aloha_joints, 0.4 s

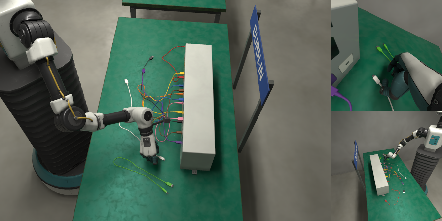R joints -21 47 84 10 -80 146, 211 -649 35, 22 -20 -95, -68 -74 0, 12, tips 17 28 107, 18 66 108, 7 44 74, -10 40 66, -21 39 59. Torso joints 439. Base. Camera -206 -1154 1344, 38 43 -82, 77 -63 3
[-0.375, 0.826, 1.462, 0.173, -1.402, 2.544, 0.13, 0.017, 0.028, 0.107, 0.018, 0.066, 0.108, 0.007, 0.044, 0.074, -0.010, 0.040, 0.066, -0.021, 0.039, 0.059, 0.439, 0.000, 0.000, 0.000]

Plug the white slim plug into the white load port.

[-0.299, 0.787, 1.405, 0.162, -1.446, 2.542, 0.13, 0.017, 0.027, 0.107, 0.018, 0.066, 0.108, 0.007, 0.044, 0.073, -0.010, 0.040, 0.066, -0.021, 0.039, 0.059, 0.439, 0.000, 0.000, 0.000]
